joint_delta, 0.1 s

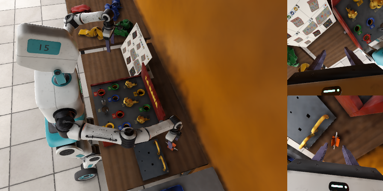R joints 87 28 -107 42 -87 73 -111, 645 -360 80, 9 -13 -99, 80 59 -1, 62. L joints 107 69 -80 104 -77 114 8, 400 371 328, 0 0 -100, -50 -87 0, 80. Torso joints 358. Base. Camera 228 -768 1400, 21 52 -83, 95 -30 6

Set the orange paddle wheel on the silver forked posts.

R493497498501494486507500 L500500500499500500499500 B500500500
